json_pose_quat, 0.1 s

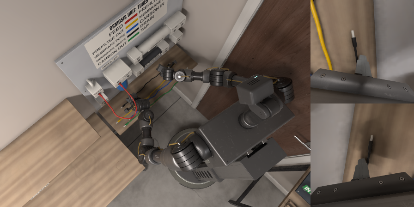R 666 -42 879, 58 -20 -79, -74 -53 -41, 0. L 597 290 879, 64 20 -74, 77 -21 61, 0. Base. Camera 84 414 2321, 25 -17 -95, -55 -83 1
{"right": {"position": [0.666, -0.042, 0.879], "rotation": [0.066, -0.816, 0.478, -0.319], "gripper": 0.000}, "left": {"position": [0.597, 0.290, 0.879], "rotation": [0.143, 0.704, 0.611, 0.331], "gripper": 0.000}, "base": [0.000, 0.000, 0.000]}

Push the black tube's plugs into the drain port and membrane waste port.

{"right": {"position": [0.666, -0.044, 0.876], "rotation": [0.067, -0.816, 0.478, -0.319]}, "left": {"position": [0.598, 0.291, 0.875], "rotation": [0.144, 0.705, 0.611, 0.330]}}
